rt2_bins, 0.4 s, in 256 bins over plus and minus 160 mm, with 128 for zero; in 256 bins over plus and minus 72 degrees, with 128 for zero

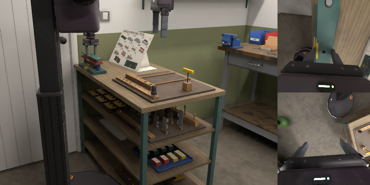R 337 -371 1235, 0 0 -100, 0 100 0, 110. L 99 732 935, -1 0 -100, 94 35 -1, 50. Base. Camera 80 -1381 1361, 17 93 -33, 98 -17 1

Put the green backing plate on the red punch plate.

0 128 128 128 128 128 128 1 128 129 120 128 128 128 162 128 128 128
